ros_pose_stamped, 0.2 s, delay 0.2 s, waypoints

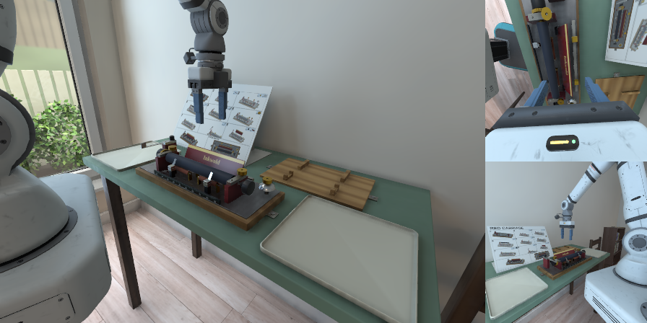R 461 131 195, 0 -1 -100, 95 30 0, 74. Base. Camera 179 -402 307, 55 75 -37, 81 -58 4
pose: {position: {x: 0.4613, y: 0.1311, z: 0.1947}, orientation: {x: 0.593, y: 0.805, z: -0.002, w: 0.002}}
gripper: {position: 0.0739}
base: {forward: 0.0000, left: 0.0000, turn_left: 0.000}

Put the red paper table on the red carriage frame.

finished: true
